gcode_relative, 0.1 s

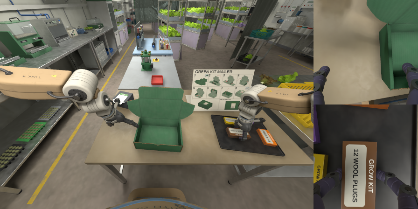R 431 -500 24, -4 -28 -96, -99 14 0, 52, tips 0 -46 146, 0 23 147. L 422 177 129, 26 -11 -96, -9 -99 8, 126, tips 0 74 146, 0 -74 147. Base. Head 0 44. Camera 103 -1 595, 72 0 -70, 0 -100 0

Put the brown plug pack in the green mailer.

T1 G91 G1 X-0.1 Y0.0 Z12.9 A0.0 B0.0 C0.0 S37.4
